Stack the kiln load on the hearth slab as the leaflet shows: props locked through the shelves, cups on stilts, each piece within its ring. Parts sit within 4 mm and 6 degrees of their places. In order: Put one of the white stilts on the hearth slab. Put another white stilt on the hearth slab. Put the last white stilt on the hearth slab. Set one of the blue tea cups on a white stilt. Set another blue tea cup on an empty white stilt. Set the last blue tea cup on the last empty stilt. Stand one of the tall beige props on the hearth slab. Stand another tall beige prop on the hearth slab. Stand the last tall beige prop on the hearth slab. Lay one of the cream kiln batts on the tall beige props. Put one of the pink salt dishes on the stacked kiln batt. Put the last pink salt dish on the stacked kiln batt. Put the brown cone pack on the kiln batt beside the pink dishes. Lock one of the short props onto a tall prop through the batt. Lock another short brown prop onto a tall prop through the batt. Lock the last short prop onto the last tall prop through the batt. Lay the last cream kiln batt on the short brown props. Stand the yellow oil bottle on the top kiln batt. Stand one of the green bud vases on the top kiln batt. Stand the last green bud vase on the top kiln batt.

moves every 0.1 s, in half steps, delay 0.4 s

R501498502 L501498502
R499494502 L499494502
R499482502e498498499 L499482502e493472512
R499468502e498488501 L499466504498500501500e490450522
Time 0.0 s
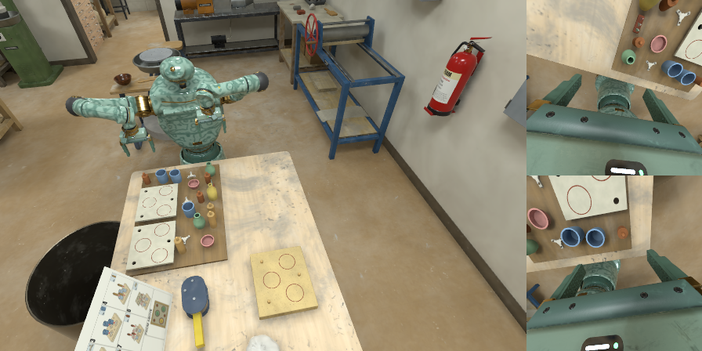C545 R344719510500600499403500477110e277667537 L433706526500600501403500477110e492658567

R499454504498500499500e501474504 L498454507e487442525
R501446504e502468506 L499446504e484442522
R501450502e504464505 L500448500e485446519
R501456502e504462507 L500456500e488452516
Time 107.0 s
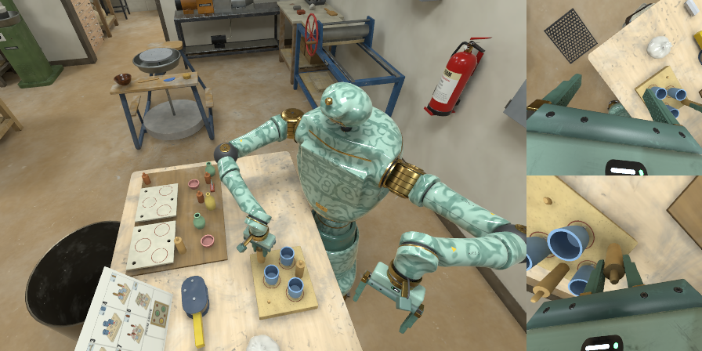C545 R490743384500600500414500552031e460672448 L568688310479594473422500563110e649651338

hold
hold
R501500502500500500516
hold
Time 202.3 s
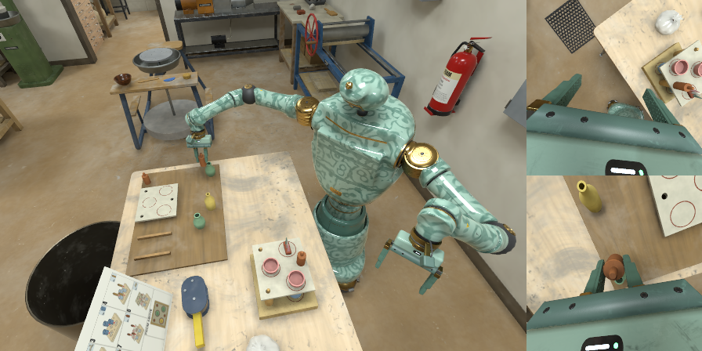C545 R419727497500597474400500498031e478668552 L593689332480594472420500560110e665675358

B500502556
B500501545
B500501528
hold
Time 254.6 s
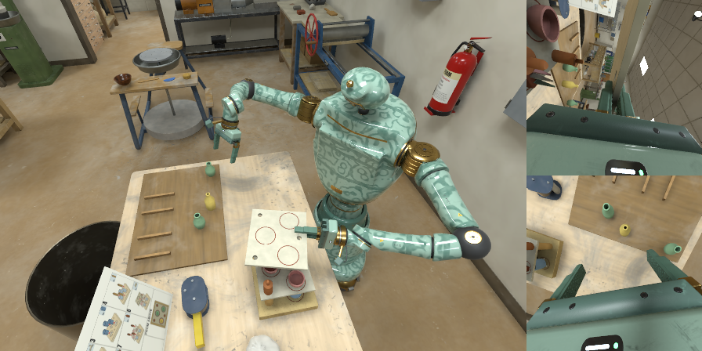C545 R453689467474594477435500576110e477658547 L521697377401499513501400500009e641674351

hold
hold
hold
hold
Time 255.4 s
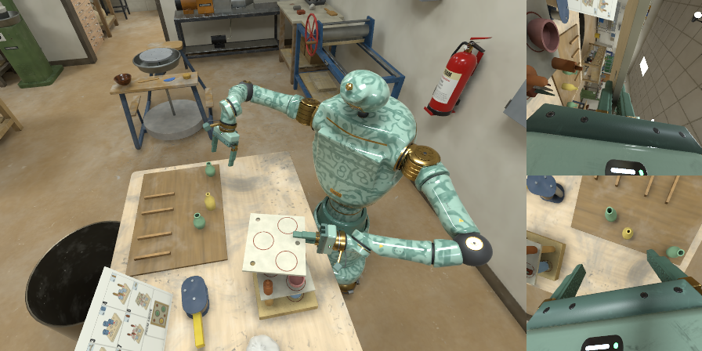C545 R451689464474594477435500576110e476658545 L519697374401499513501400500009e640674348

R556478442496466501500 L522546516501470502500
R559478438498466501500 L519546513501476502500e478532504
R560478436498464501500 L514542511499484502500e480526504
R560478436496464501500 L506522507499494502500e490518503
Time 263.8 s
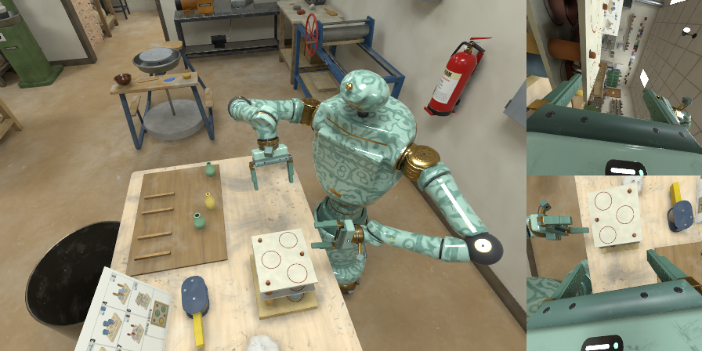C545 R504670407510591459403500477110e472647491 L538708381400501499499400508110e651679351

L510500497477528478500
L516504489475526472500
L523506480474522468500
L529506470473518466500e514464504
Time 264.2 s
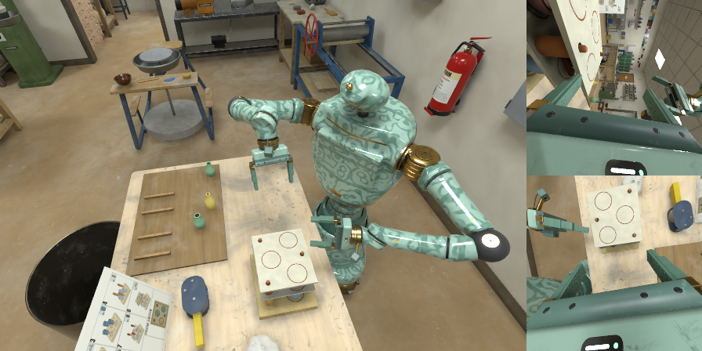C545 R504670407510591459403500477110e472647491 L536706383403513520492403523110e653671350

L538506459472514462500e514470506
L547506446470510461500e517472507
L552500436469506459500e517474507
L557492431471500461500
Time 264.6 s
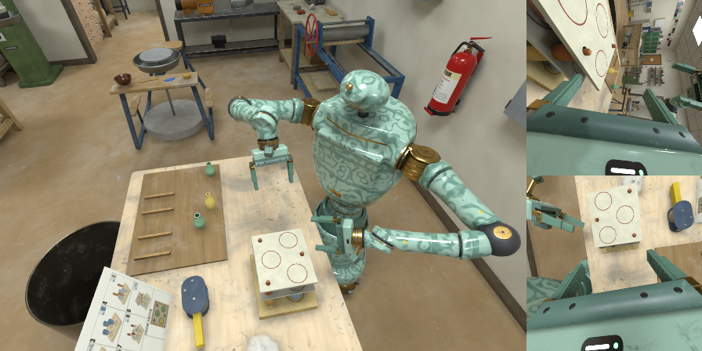C545 R504670407510591459403500477110e472647491 L540707380413538532478413543110e656664351

L562486427470496461500
L567480424470494463500
L570476420471490465500
L569470423473488466500
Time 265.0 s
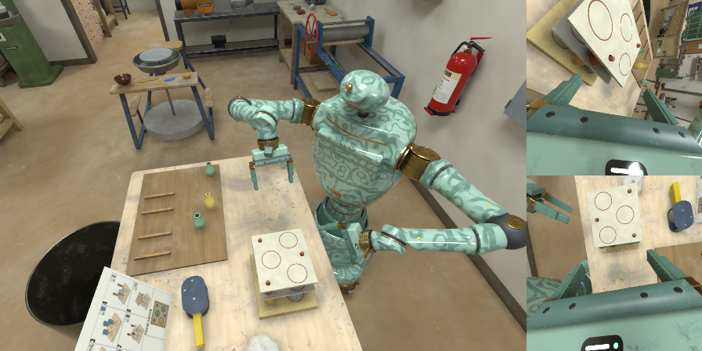C545 R504670407510591459403500477110e472647491 L549708369428564527461431561110e660659353

L569464429474486468500
L565462437475486472500
L560464442479486477500
L556466450480488481500
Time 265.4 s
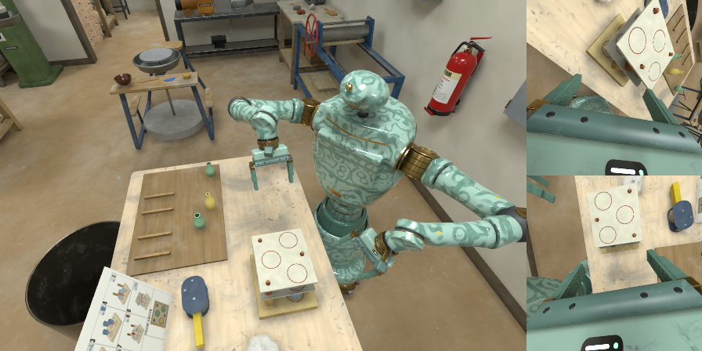C545 R504670407510591459403500477110e472647491 L566703350450587505440462571110e665654355

L547468461483490484500
L538472468486490488500
L529480477491492490500
L519488486494496493500
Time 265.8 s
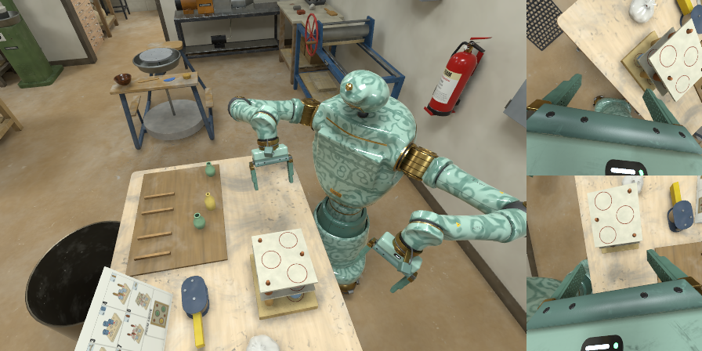C545 R504670407510591459403500477110e472647491 L578695338466593487429484569110e667652357

L507494496496498495500
L502496499
L501498502500500500500
hold
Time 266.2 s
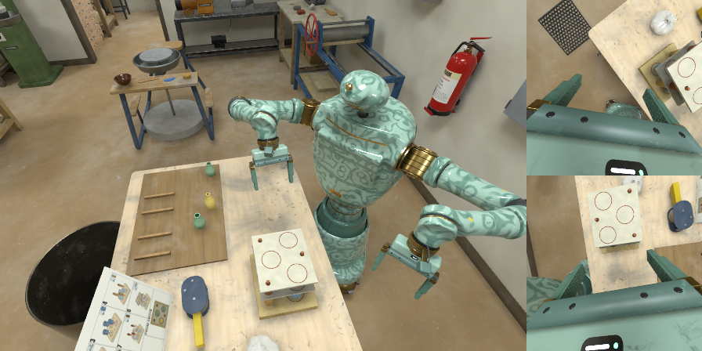C545 R504670407510591459403500477110e472647491 L587689330477594475423498564110e669651358

hold
R483516513
R462534528498500501495
R445548539
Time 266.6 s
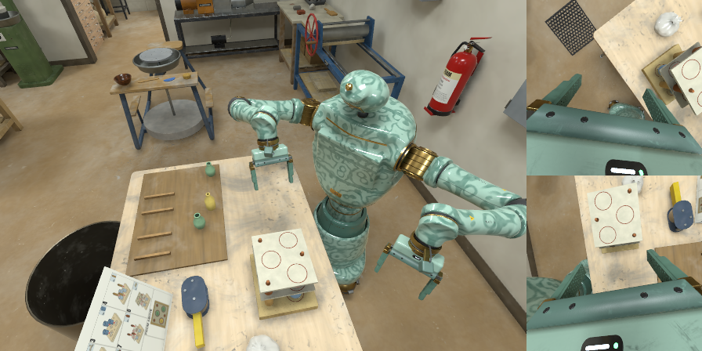C545 R504670407510591459403500477110e472647491 L588689330478594474423500564110e669651358

R439554546498500499491
R435558549
R433560549498500501492
R433560547
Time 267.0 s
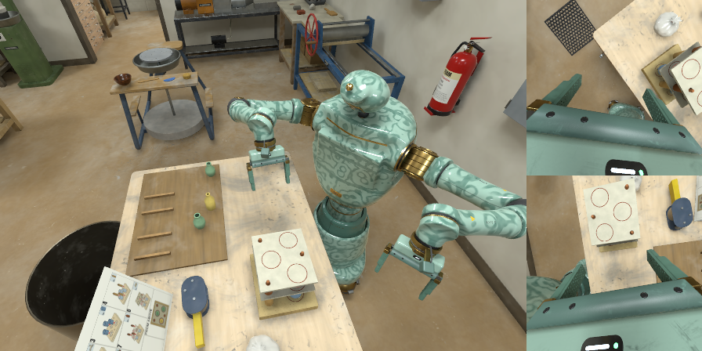C545 R500674409510590458403500477105e471651496 L588689329478594474423500564110e669651358

R433560547498500499492
R433560549
R433560549498500501492
R435558547498500501500
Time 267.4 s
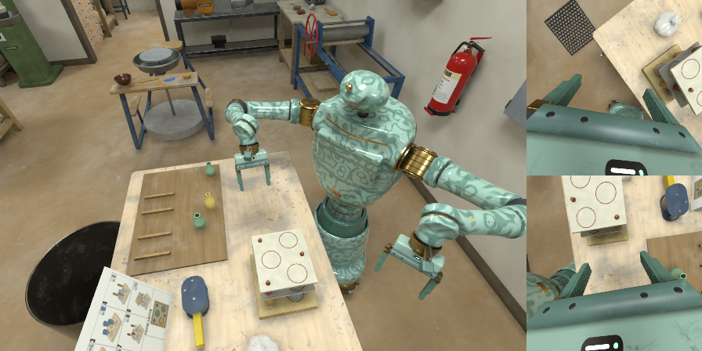C545 R483688421510589457403500477088e468664514 L588689330478594474423500564110e669651358

R433558547
R433560547498500501500 L500500500
R433560547498500499500
R433560547498502499500
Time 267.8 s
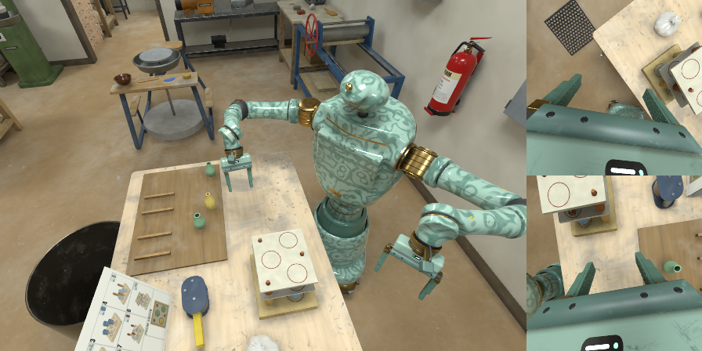C545 R469702432511589455403500476072e470671527 L588689330478594474423500564110e669651358

R433560547496502501500
R433560549
R433560549498500501500
R435558547
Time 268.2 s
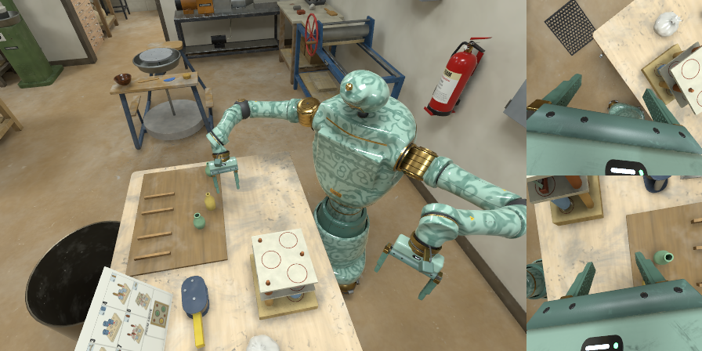C545 R456714441512588454403500476072e472675534 L588689330478594474423500564110e669651358

R436556544498502501500
R450544536e500508494
R466530525
R483514511499500502500
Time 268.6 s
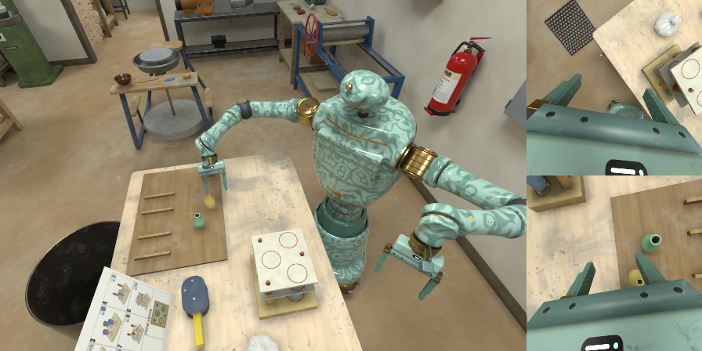C545 R439729453512587453403500476072e474679538 L588689330478594474423500564110e669651358

hold
hold
hold
hold
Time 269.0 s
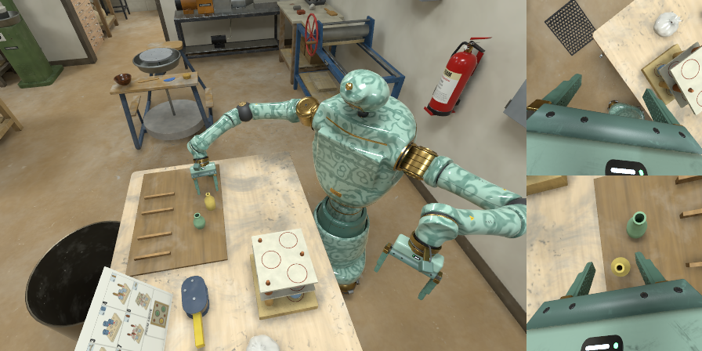C545 R430737460512587452403500476072e474681537 L588689330478594474423500564110e669651358

hold
hold
R499498498
hold
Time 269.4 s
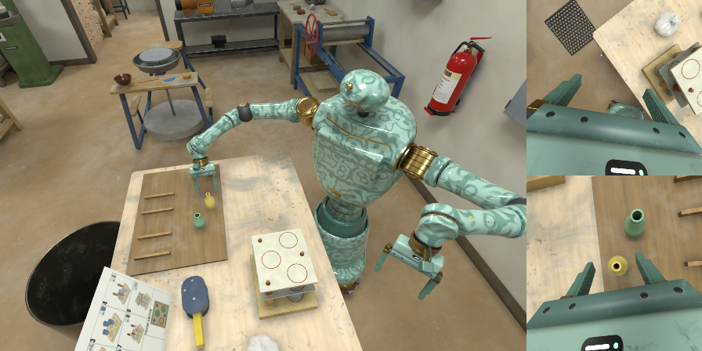C545 R429738460511587451403499476072e474681537 L588689330478594474423500564110e669651358

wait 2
R499520504499500498500
R499542504
R501560502
R501564502
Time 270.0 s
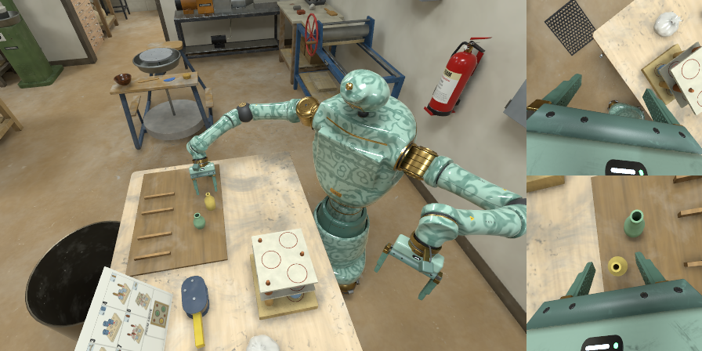C545 R429738460511587451403499476072e474681537 L588689330478594474423500564110e669651358

R501554502
R500538500
R500528500
R501522502
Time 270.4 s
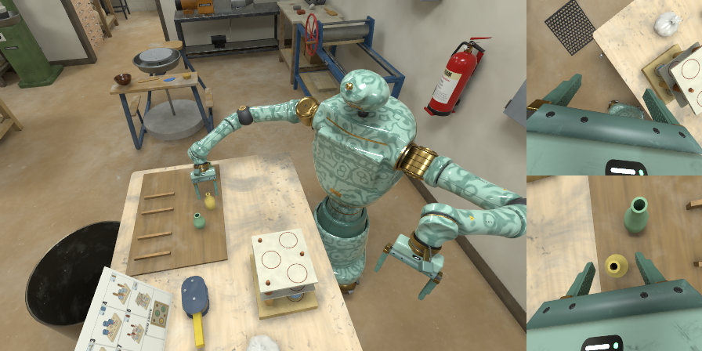C545 R429750461512586451403500476072e474686534 L588689330478594474423500564110e669651358

R502514501
hold
R500498500
R500498500500502500469
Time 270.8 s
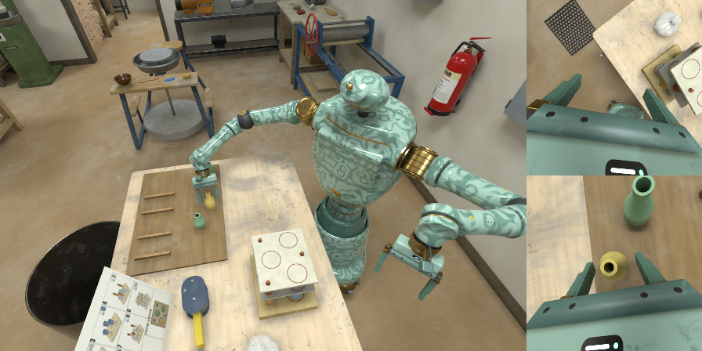C545 R429757461512586451403500476072e475689532 L588689330478594474423500564110e669651358

hold
hold
hold
hold
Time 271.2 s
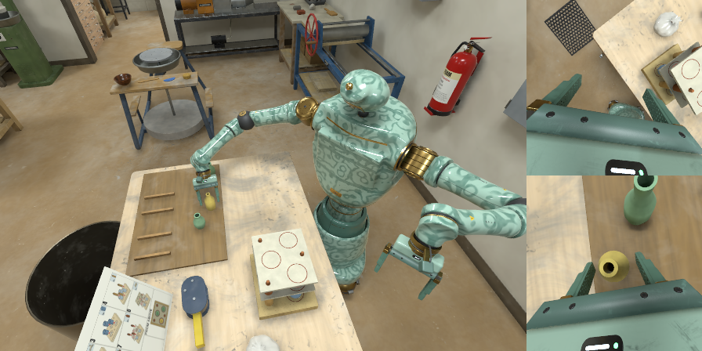C545 R429758460512586451403500476068e475690532 L588689330478594474423500564110e669651358

hold
R510472491
R522446475
R541436454
R554440438
R562442429499498498500e490480486
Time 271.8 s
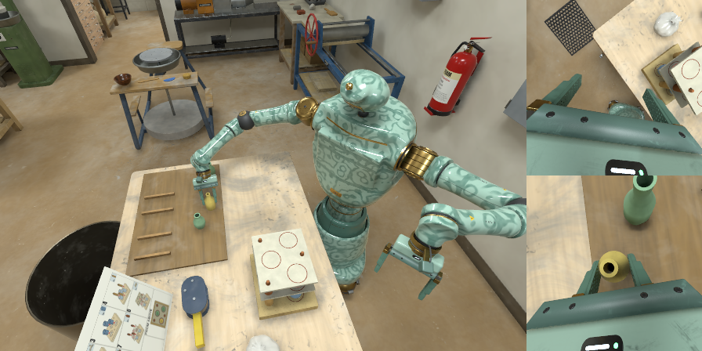C545 R429757460512587451403500477047e475689533 L588689330478594474423500564110e669651358

R564442427
R562442427
R562442427
R564444427
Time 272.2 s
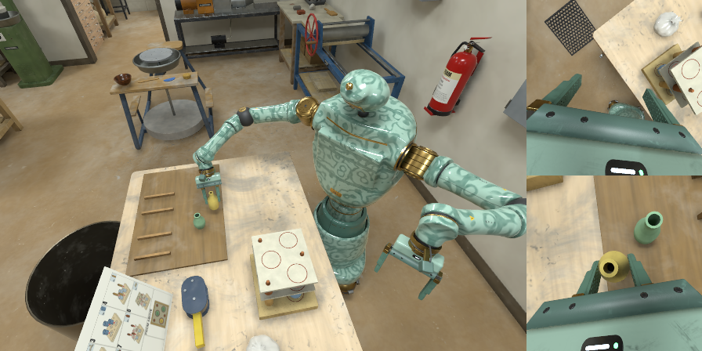C545 R436746451511587451403500477047e474685534 L588689330478594474423500564110e669651358

R564444427
R564444429502498499500
R562444429
R562444429
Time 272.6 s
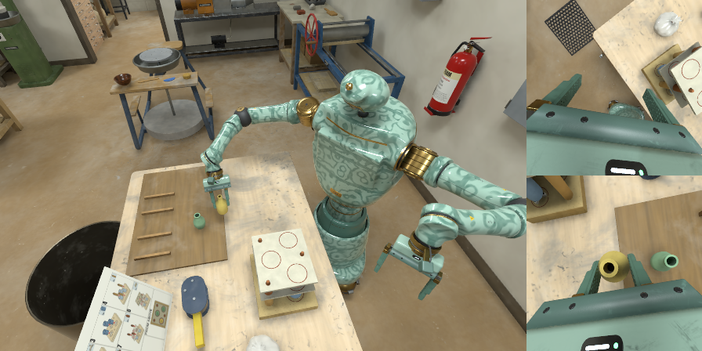C545 R451732433512586451403500477047e471682526 L588689330478594474423500564110e669651358

R562444427
R562446427
R564446427e502468424
R564452427
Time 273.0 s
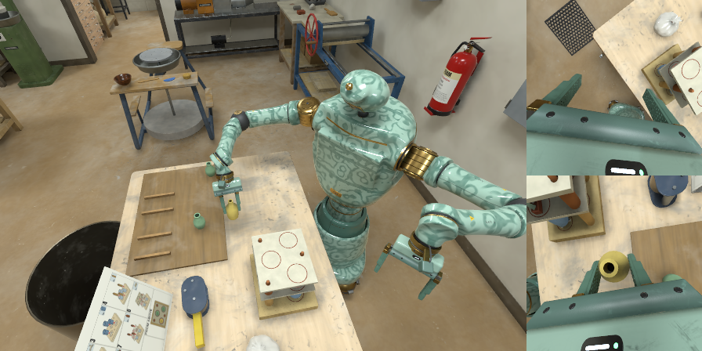C545 R465720416513587452403501476047e469679512 L588689330478594474423500564110e669651358

R567462424
R570476420
R570486419
R571494418
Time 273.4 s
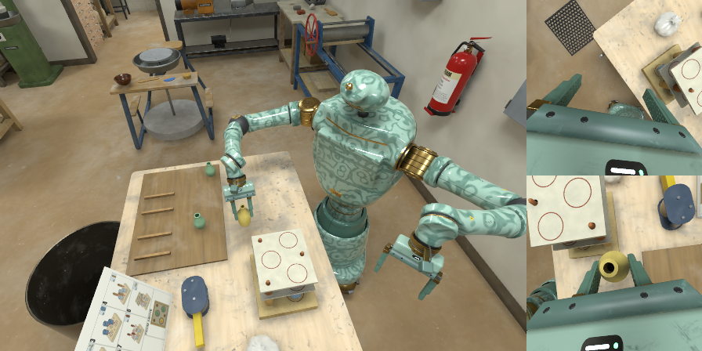C545 R479708400513587452403501476047e469672495 L588689329478594474423500564110e669651358

R571498416
R573500416
R573498416
R571498418
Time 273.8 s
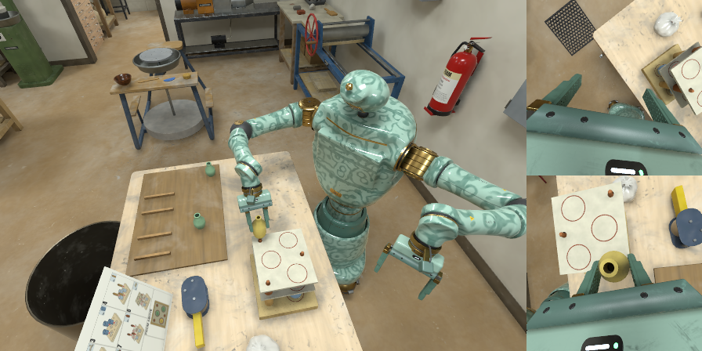C545 R494704382513587452403501476047e476669476 L588689329478594474423500564110e669651358

R566500422
R554500438
R539498457
R518498478
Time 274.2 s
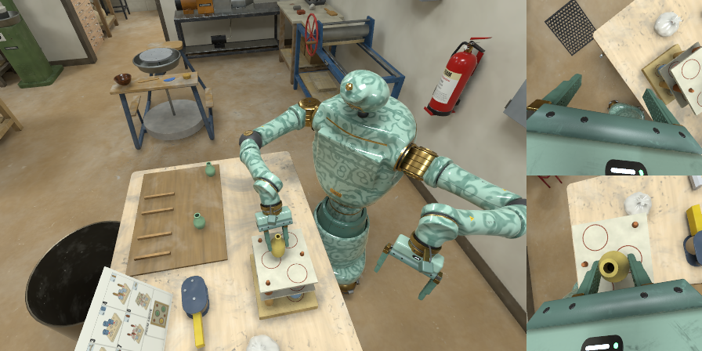C545 R508704366513587452403501476047e485668461 L588689329478594474423500564110e669651358

R505498494498500501500
hold
hold
R500500500
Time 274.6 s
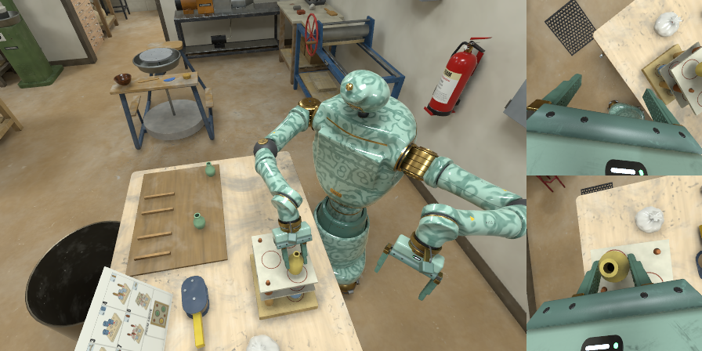C545 R521704351513587452403501476047e500667447 L588689329478594474423500564110e669651358

hold
R501504504498500501500
R504514507494500500500
R504520505493500498500
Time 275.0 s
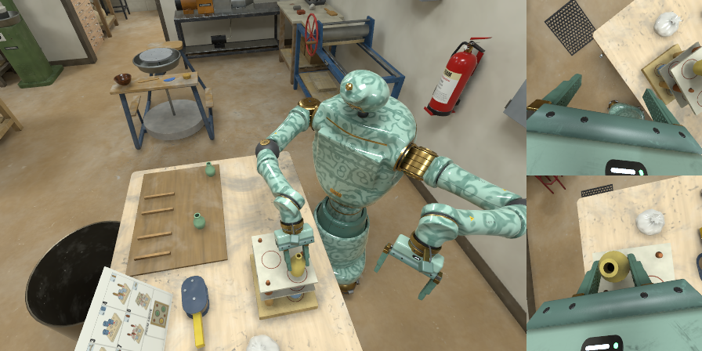C545 R521704351512586451403500476047e500667447 L588689329478594474423500564110e669651358

R503520503
R502518501
R501516502
R501510502
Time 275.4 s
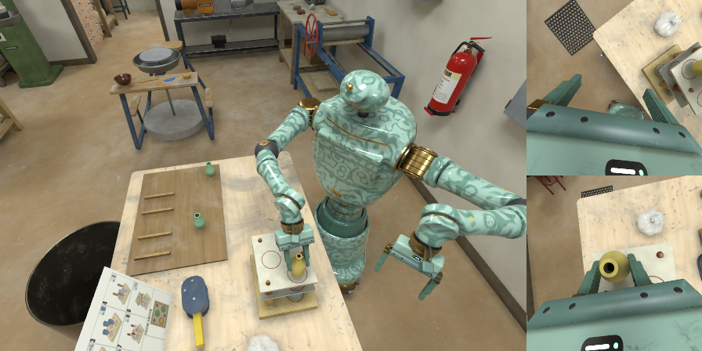C545 R521706351512585449403500476047e498670449 L588689329478594474423500564110e669651358

R501504502
hold
hold
R500504500500500500516
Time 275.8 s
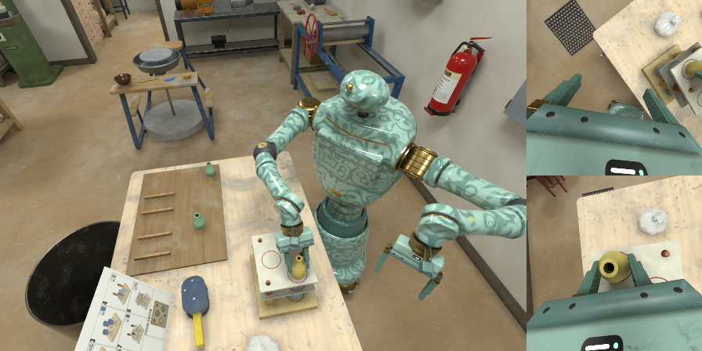C545 R521710351513585448403500476047e497672449 L588689329478594474423500564110e669651358

hold
hold
R501498502
hold
hold
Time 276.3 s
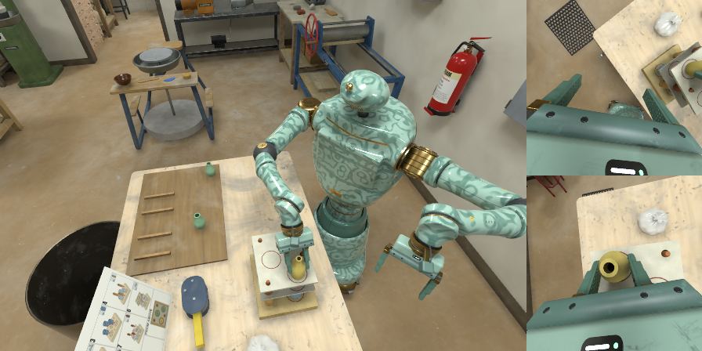C545 R521711351513585448403500476063e497672449 L588689330478594474423500564110e669651358

hold
R500468500
R497438505
R486434529502498501500e478456517
R471450555
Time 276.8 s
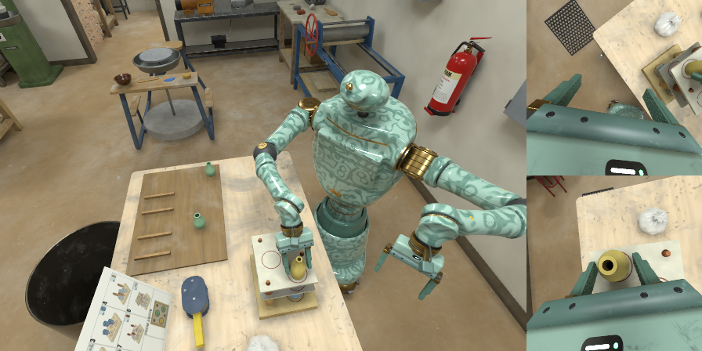C545 R521711351513585448403500476063e497672450 L588689329478594474423500564110e669651358

R454482576504496501500
R445512589504496501503
R445526594506496500500
R443528596507496502505
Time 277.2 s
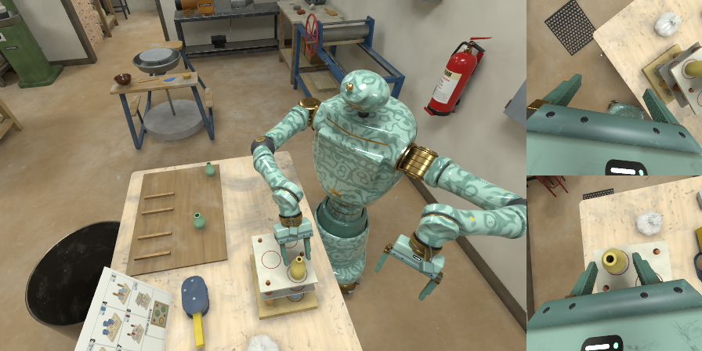C545 R519700355513585449403500475063e495666451 L588689329478594474423500564110e669651358

R443526596507494502500
R443528596506494500500
R443528596506496500500
R443528596507496502504
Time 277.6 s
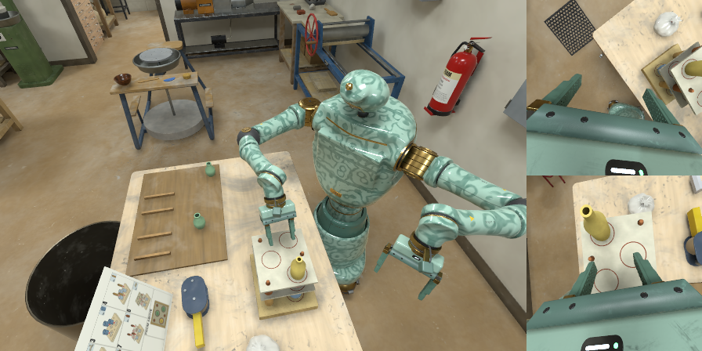C545 R506702377513587452404499473068e478668471 L588689329478594474423500564110e669651358

R443526596507494502500
R443528596
R445528594505496503500
R445526594507496502504
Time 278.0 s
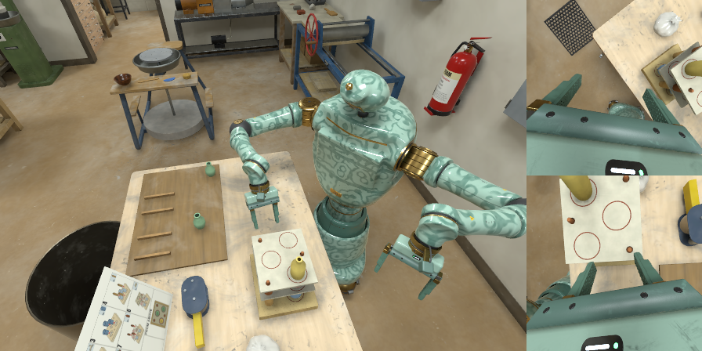C545 R494708397513589455405499469072e470672491 L588689329478594474423500564110e669651358

R445526596506496500500
R443528596507494502500
R443528596
R443526594504496501500
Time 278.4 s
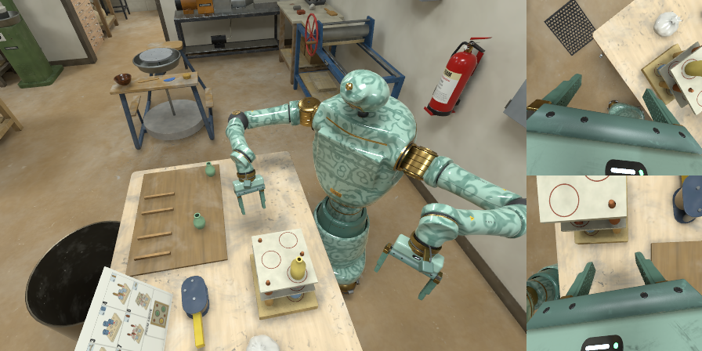C545 R481713418513590459406499466076e468674512 L588689330478594474423500564110e669651358

R443526594507496502500
R445526594507496502503
R443526594505496503500
R443524594505496503500
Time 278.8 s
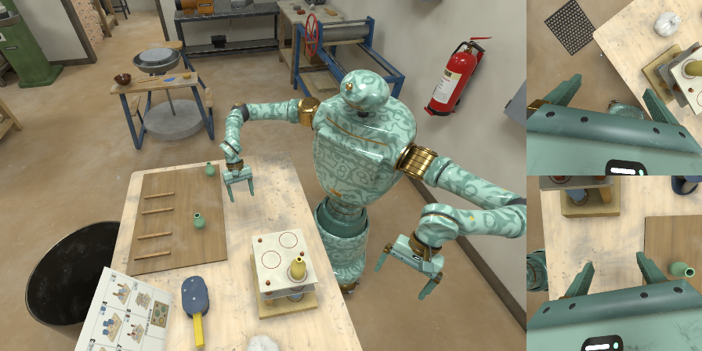C545 R470719436514591462407499464076e470675526 L588689330478594474423500564110e669651358

R445524594505496503500
R445526594505496503500
R444526592504496501500
R442524593504496501500
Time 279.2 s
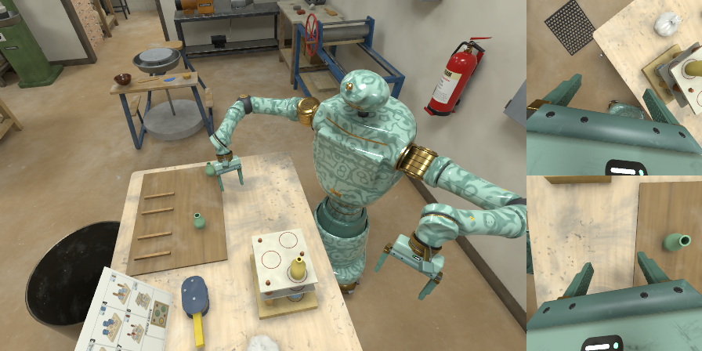C545 R456725460513593467408499460079e476673545 L588689330478594474423500564110e669651358

R443524594505496503500
R444524592506496505500
R445526594507498502500
R445526594507498502500
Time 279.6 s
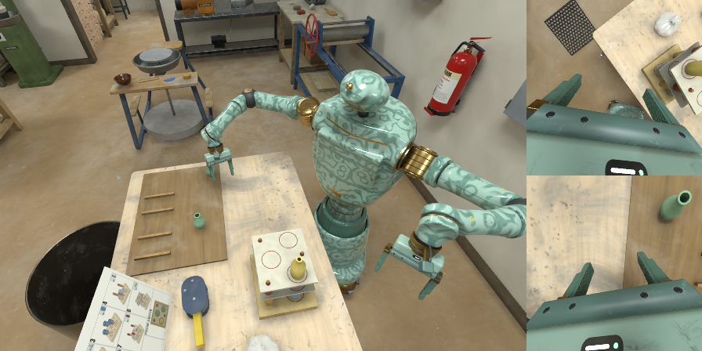C545 R444731480514594470410499457079e481671553 L588689330478594474423500564110e669651358

R444526592505496503500
R447524587505496503500
R457522571
R469520549503498503500
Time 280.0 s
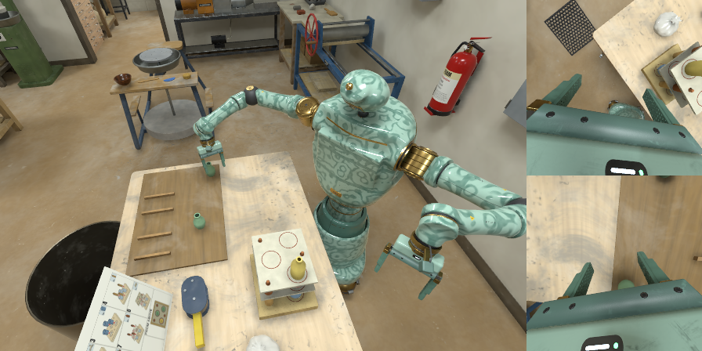C545 R432736501513596474411500454079e482670556 L588689330478594474423500564110e669651358

R485512525
R496502507
hold
hold
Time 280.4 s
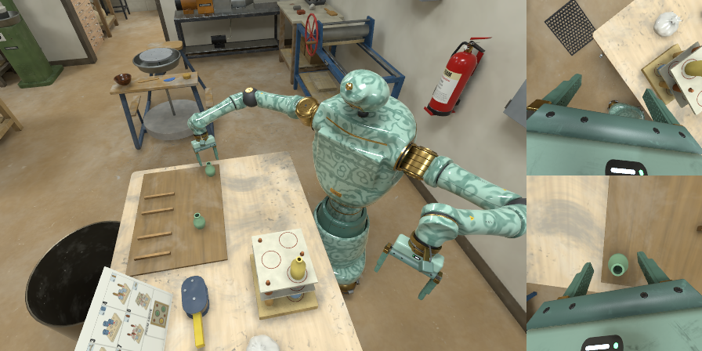C545 R423741516513596476412501452079e482672555 L588689330478594474423500564110e669651358

R497522503
R496544507
R497560505
R499566502
